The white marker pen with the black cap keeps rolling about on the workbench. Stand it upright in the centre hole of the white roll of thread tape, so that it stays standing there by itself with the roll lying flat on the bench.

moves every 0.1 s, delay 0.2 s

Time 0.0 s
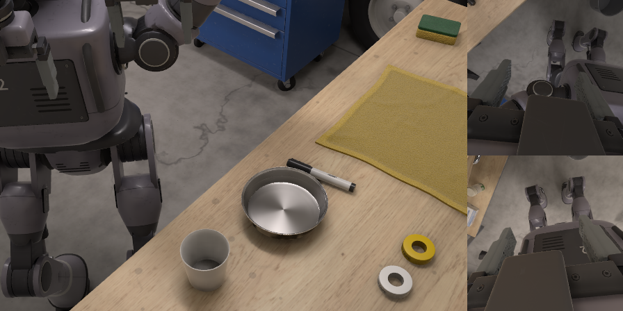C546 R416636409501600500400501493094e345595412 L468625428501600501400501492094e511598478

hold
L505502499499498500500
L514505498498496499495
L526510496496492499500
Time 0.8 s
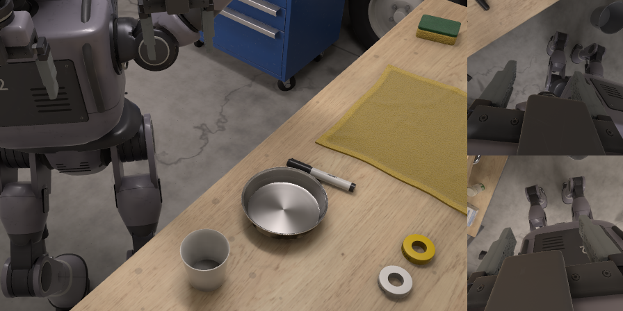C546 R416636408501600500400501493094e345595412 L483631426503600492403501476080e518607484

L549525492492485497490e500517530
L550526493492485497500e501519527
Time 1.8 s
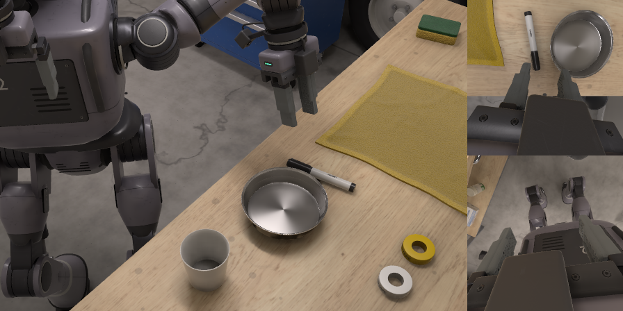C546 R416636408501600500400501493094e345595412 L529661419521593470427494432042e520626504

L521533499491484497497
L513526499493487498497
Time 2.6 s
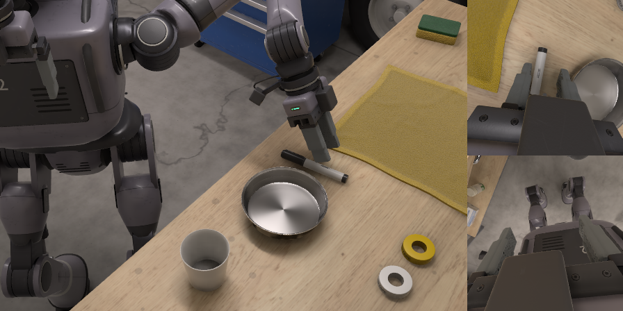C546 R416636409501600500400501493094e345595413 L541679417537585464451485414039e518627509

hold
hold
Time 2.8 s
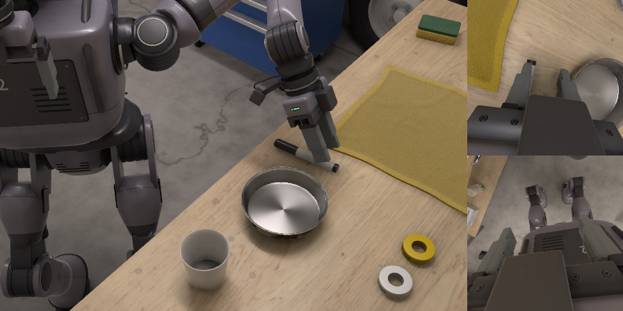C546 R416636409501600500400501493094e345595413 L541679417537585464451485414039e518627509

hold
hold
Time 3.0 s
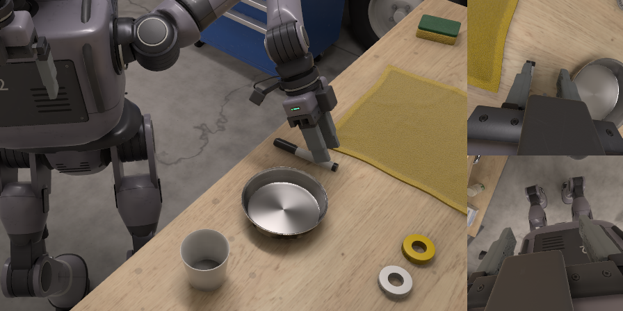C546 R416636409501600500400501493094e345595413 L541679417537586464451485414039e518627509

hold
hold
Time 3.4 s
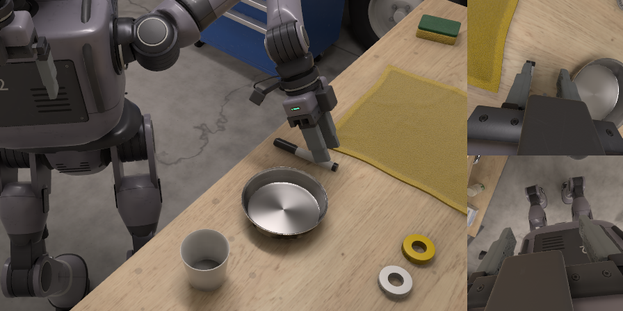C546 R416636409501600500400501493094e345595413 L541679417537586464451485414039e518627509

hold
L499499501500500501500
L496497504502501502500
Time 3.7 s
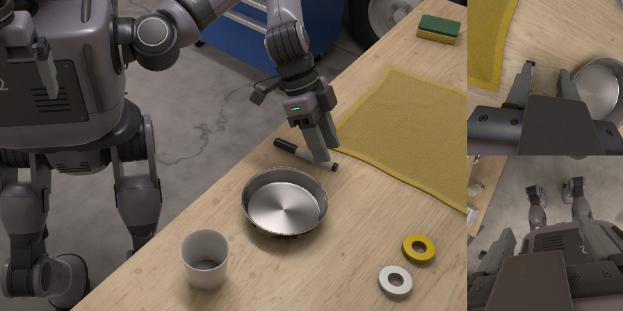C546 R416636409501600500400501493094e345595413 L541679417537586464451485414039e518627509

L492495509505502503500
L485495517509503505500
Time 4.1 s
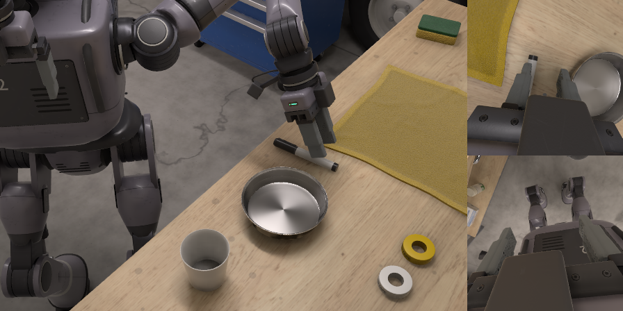C546 R416636409501600500400501493094e345595413 L539678420533588467450487415039e517627510

L485509517512504506500
L491511510509503505500
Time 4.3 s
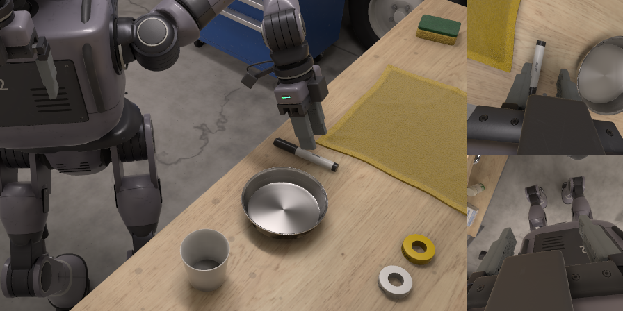C546 R416636409501600500400501493094e345595413 L533678426527593477448494415039e516625511

L496510505506502504500
L499506502503501502500
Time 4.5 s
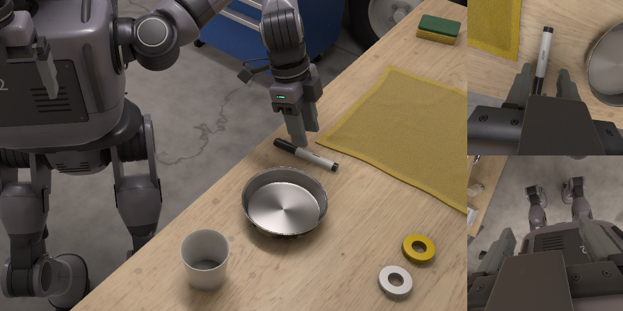C546 R416636409501600500400501493094e345595413 L531680429523596483446498416039e516624510

hold
hold
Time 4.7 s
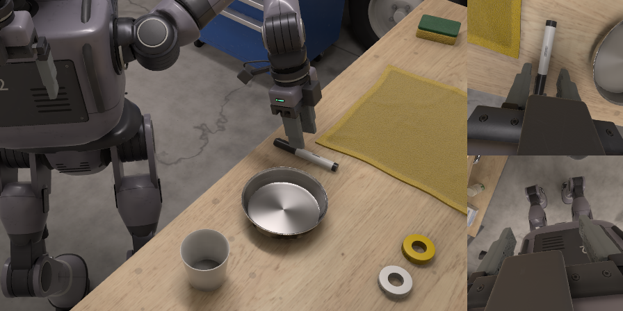C546 R416636409501600500400501493094e345595413 L531682429521597485445499417039e516624510

hold
L501508499500499500497
L502516499501499500500
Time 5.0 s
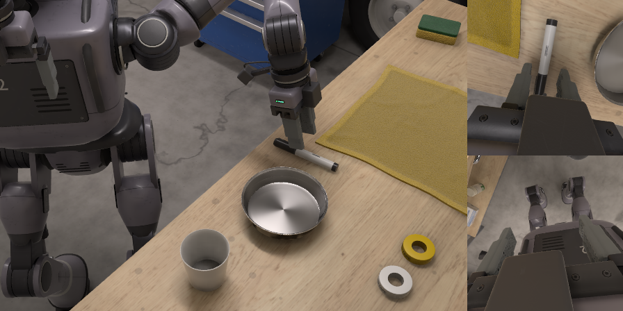C546 R416636409501600500400501493094e345595413 L531682429521597485445499417039e517624509

L502520499
L501518500
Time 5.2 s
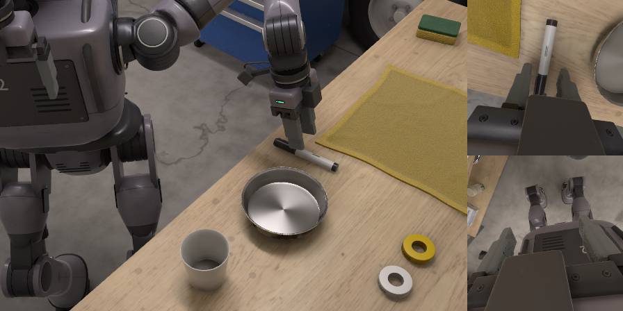C546 R416636409501600500400501493094e345595413 L531684429521597486445499416039e517625508

L500514500
L500510500
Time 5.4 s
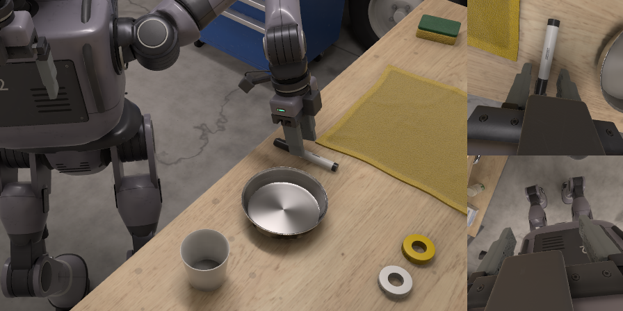C546 R416636408501600500400501493094e345595413 L532687429521597486446500416039e518625508

L500506500
L500504500
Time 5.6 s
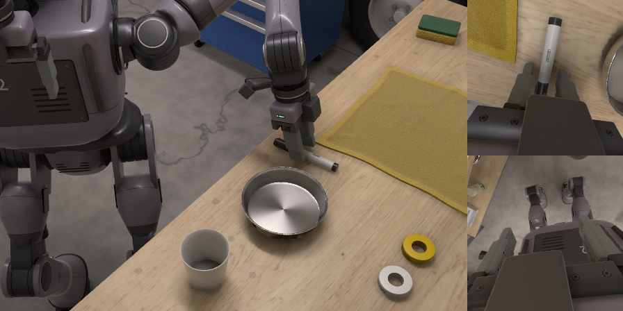C546 R416636409501600500400501493094e345595413 L532690429521597486445500416036e518625507

hold
hold
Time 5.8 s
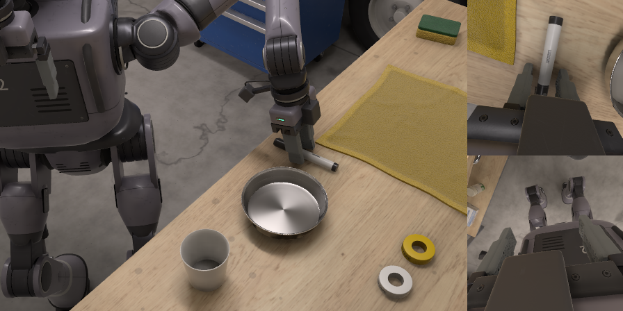C546 R416636409501600500400501493094e345595413 L532692429521597486446500416036e518625507

L500501500500500500464
hold
hold
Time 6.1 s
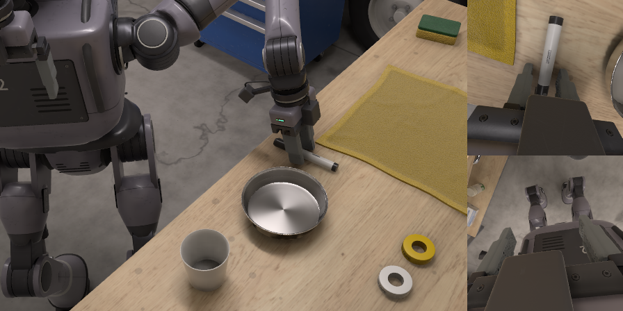C546 R416636409501600500400501493094e345595413 L532692429521597486446500416036e518625507

hold
hold
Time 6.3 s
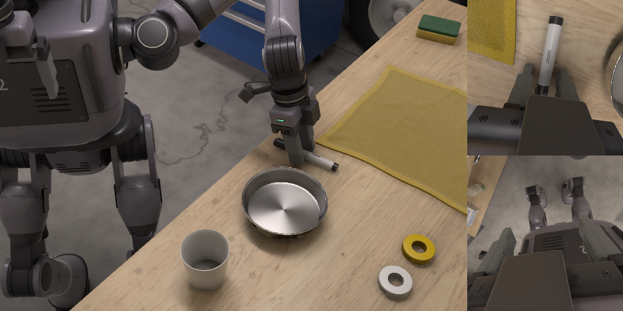C546 R416636409501600500400501493094e345595413 L532692429522597486446500416021e518625507

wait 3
L500495499
L500489498500499501500
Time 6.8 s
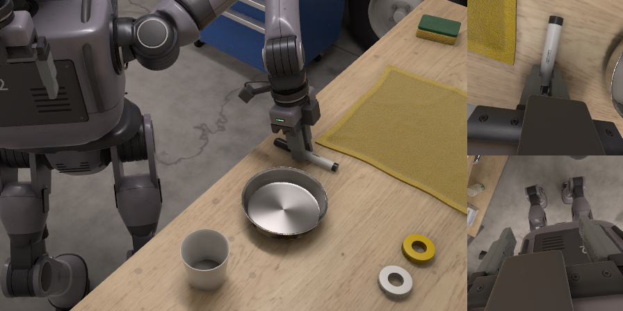C546 R416636409501600500400501493094e345595413 L532692429522597486446500416016e518625507

L502482495498495506500
L502478492496490512500
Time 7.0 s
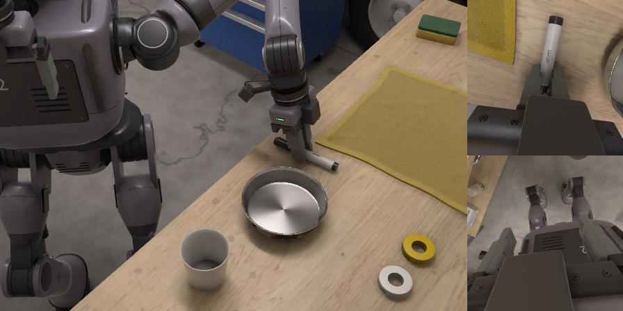C546 R416636408501600500400501493094e345595413 L532690429521597486446500416016e518625507

L503477487495487517500
L504477481494485519500
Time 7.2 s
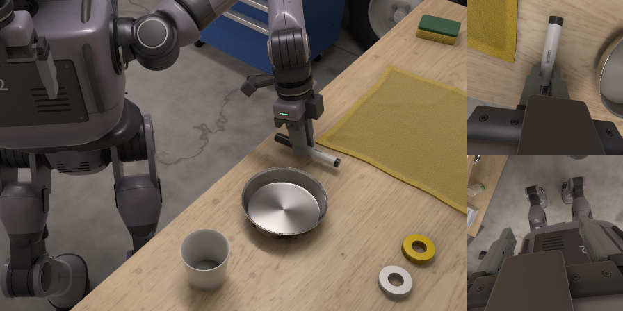C546 R416636409501600500400501493094e345595413 L532685427514598485452494412016e519626507

L506479476494484521500
L507481473494483521500
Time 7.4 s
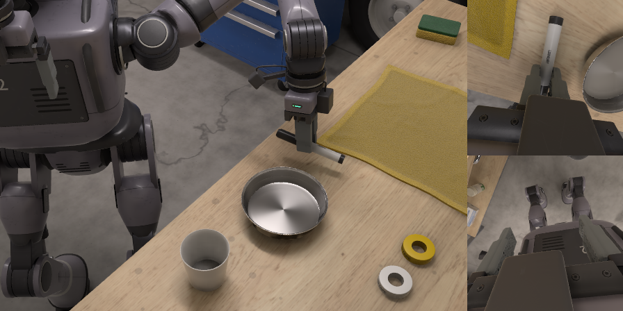C546 R416636409501600500400501493094e345595413 L533682424505598483460487409016e520626506

L508484469493483521500
L509486466493483521500
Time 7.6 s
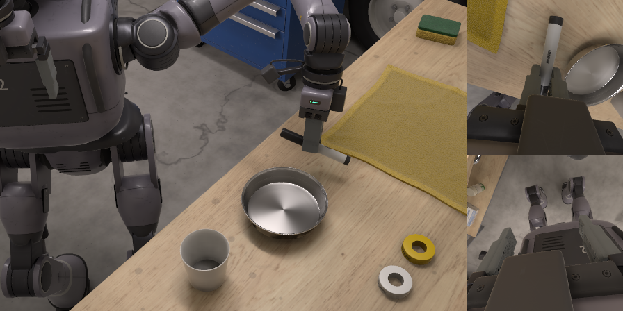C546 R416636409501600500400501493094e345595413 L534677419492597479474478406016e523628502

L510488465493483521500
L511489463493483521500
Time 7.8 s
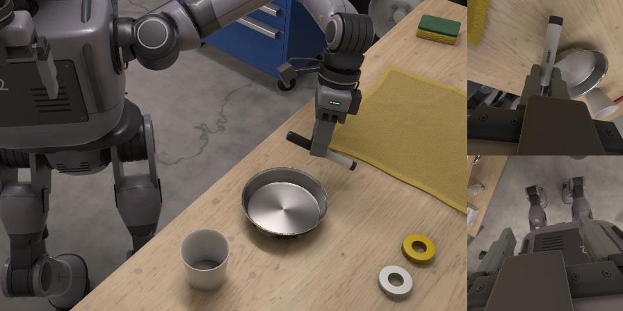C546 R416636409501600500400501493094e345595413 L536674412480594473490471405016e526631497

L512491462493483521500
L512494463494483521500
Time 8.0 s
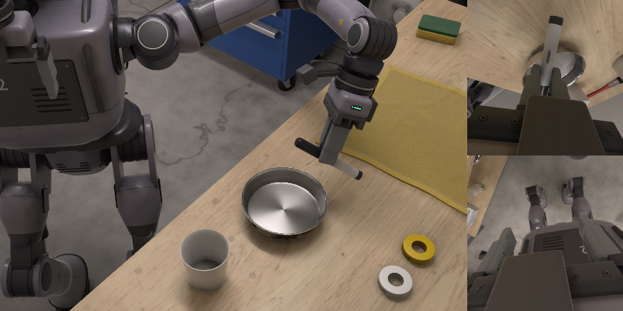C546 R416636409501600500400501493094e345595413 L538671405470589466507466406016e529634492

L512495463494483521500
L512496464493483521500
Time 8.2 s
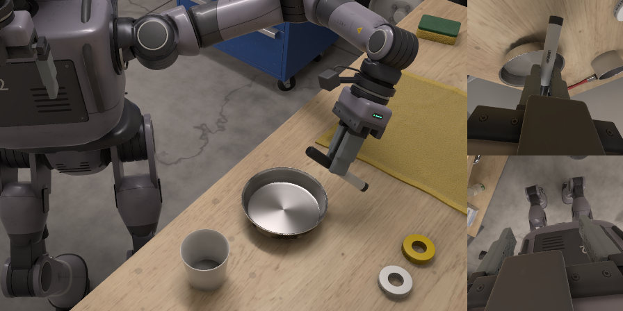C546 R416636409501600500400501493094e345595413 L540669397461582458524465410016e532638486

L512497465493483521500
L511498468493483521500
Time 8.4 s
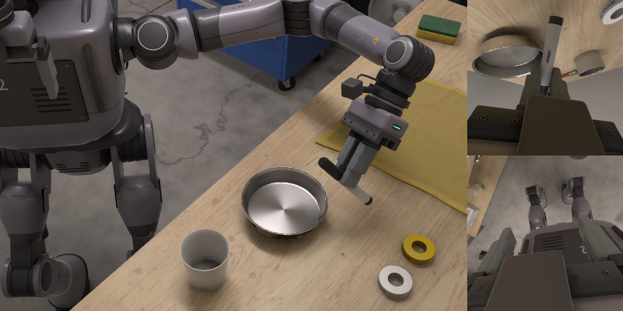C546 R416636409501600500400501493094e345595413 L542668389455573450540466415016e534642480

L510499470493483521500
L510500473494483521500
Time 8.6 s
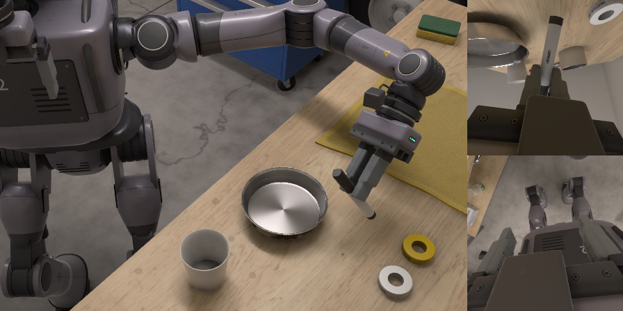C546 R416636409501600500400501493094e345595413 L545668382451563441555470422016e535646476

L509500478494483520500
L507501482494483520500
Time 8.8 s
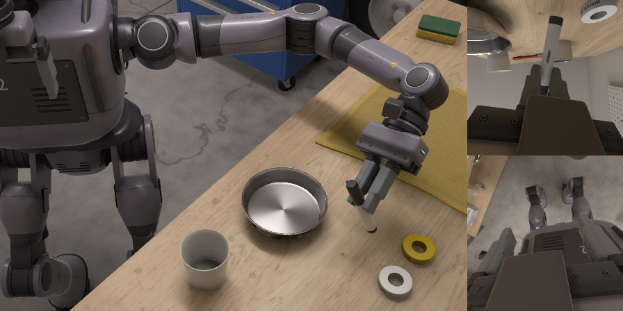C546 R416636408501600500400501493094e345595413 L547668375449552432569477431016e535648473

L505502488494485518500
L503502493495488515500
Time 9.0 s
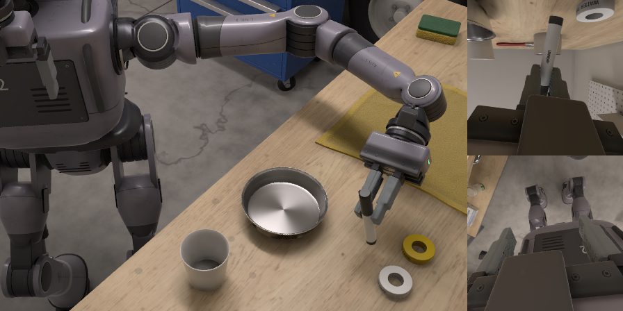C546 R416636408501600500400501493094e345595413 L548668371451542424580485441016e535649472

L503502497497492510500
L501501499498495507500
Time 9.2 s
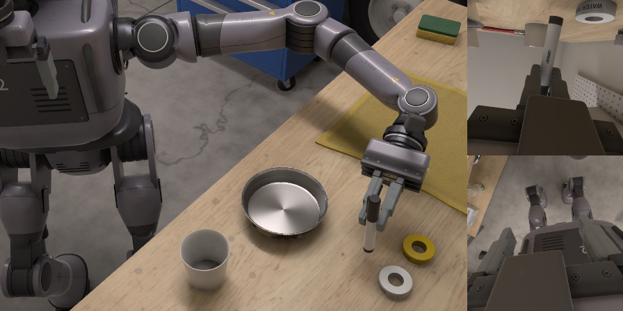C546 R416636408501600500400501493094e345595413 L549669368455533417587494450016e535648474

L500500500498497504500
L500500500
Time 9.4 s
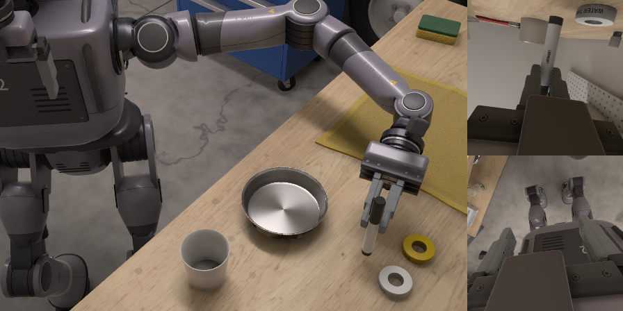C546 R416636409501600500400501493094e345595413 L550669368457528414589499455016e535647476

hold
hold
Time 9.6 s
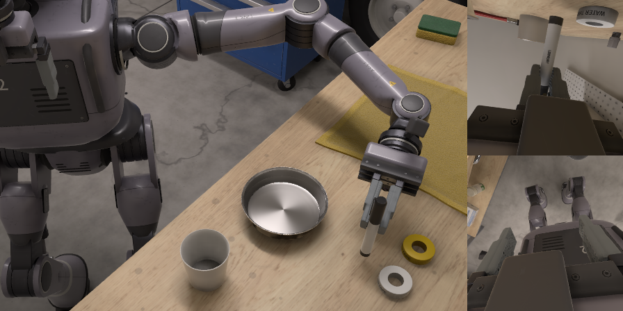C546 R416636409501600500400501493094e345595413 L550669368458526413590501457016e535646476

L504500495
L509500490
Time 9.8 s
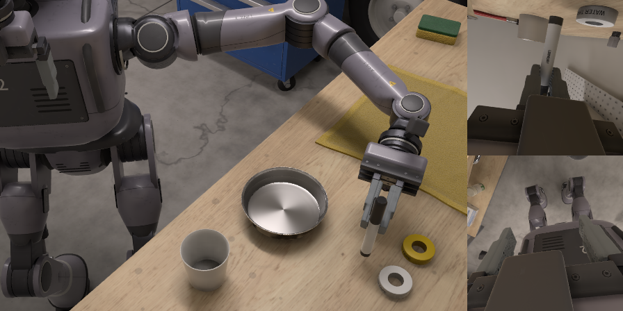C546 R416636409501600500400501493094e345595413 L550669368458526413590501457016e535646477

L515501483
L518501480
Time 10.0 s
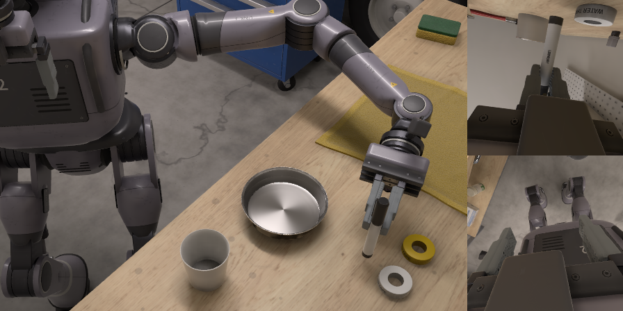C546 R416636409501600500400501493094e345595413 L551669366458526413590501457016e535649474

L517502481
L514503484501499500500
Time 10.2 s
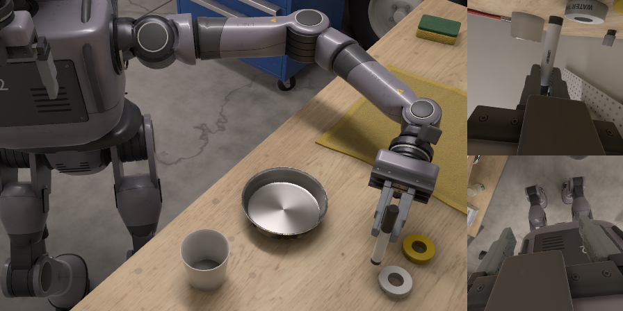C546 R416636409501600500400501493094e345595413 L554669363458526413590501456016e535651471

L509503489
L505503493
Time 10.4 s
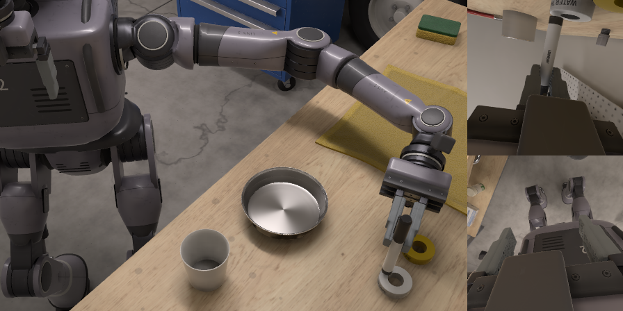C546 R416636409501600500400501493094e345595413 L558670358458527413590501457016e535658461

L503505497
L502506499
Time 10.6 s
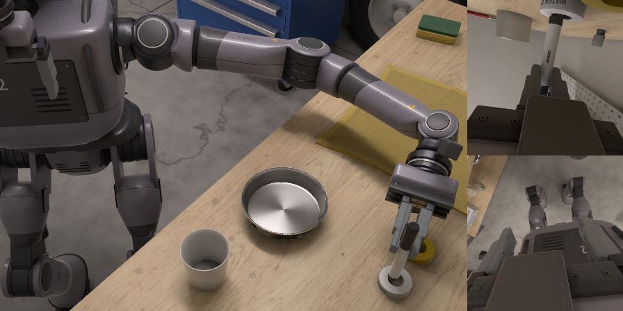C546 R416636408501600500400501493094e345595413 L559670356458527413590501457016e534659459

L500508500
L500509500
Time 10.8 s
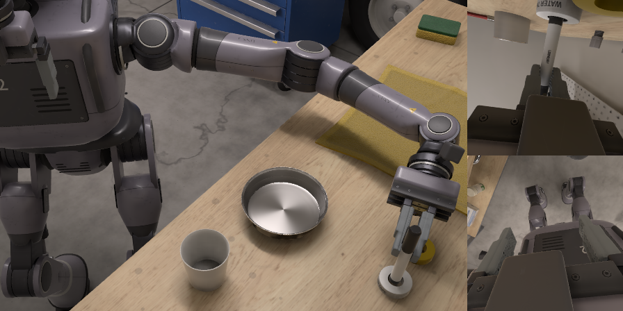C546 R416636408501600500400501493094e345595413 L560671356458527413590501457016e534660457

L500509500
L500508500
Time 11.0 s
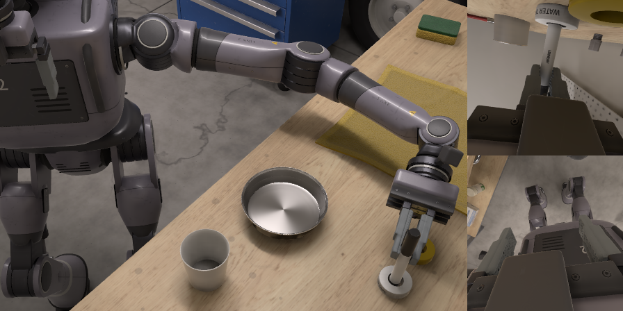C546 R416636408501600500400501493094e345595413 L560673356458527413590501457016e534660457

L500505500
hold
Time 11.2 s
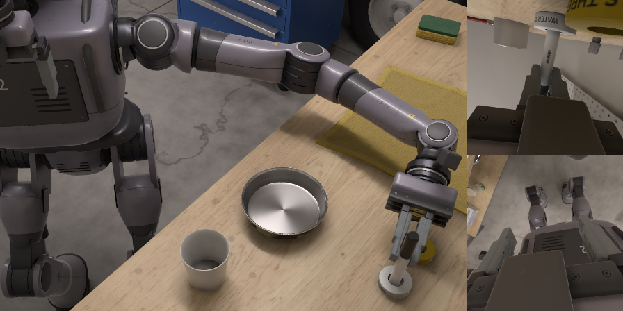C546 R416636409501600500400501493094e345595413 L560674356459527413590501457016e534660457

hold
L500504500
L500503500501500500527
L500502500
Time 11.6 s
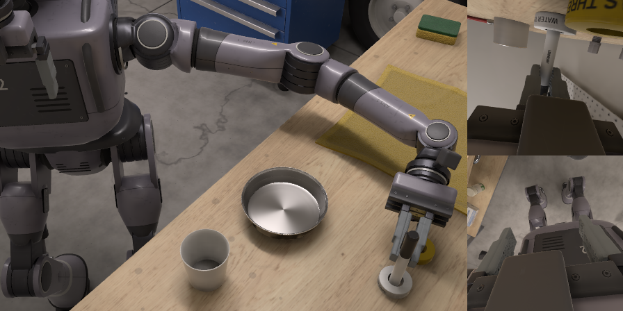C546 R416636409501600500400501493094e345595412 L560674356459526413590501457016e534660457

hold
hold
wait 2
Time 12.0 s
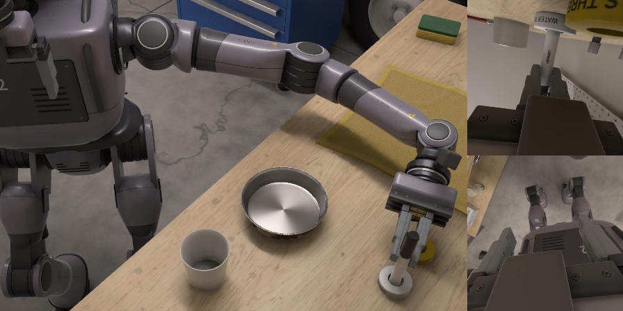C546 R416636409501600500400501493094e345595413 L560674356459526413590501457016e534660458

hold
hold
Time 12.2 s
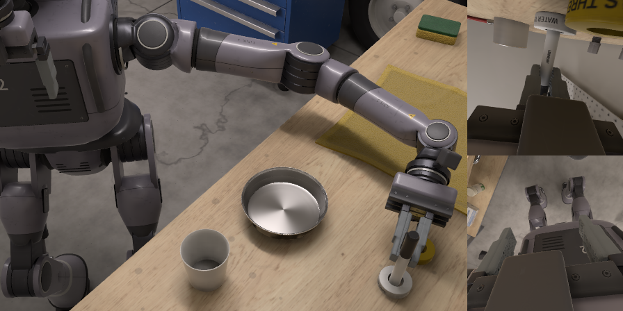C546 R416636409501600500400501493094e345595413 L560674356459527413590501457031e534660458

L500499501
L503496507
